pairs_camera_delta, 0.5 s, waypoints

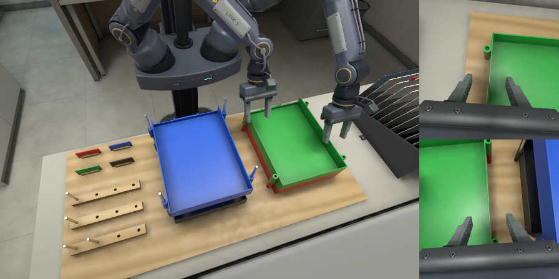R 164 -80 746, 10 82 57, -95 24 -18, 60. L 430 -9 751, 10 82 56, -96 23 -17, 60. Base. Camera 749, 3 -52 -85

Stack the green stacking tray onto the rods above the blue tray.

R: position x=+0 y=+18 z=+29 rotation rx=-0.1 ry=+0.5 rz=+0.7 | L: position x=+0 y=+0 z=+0 | base forward=+0 left=+0 turn_left=+0.0
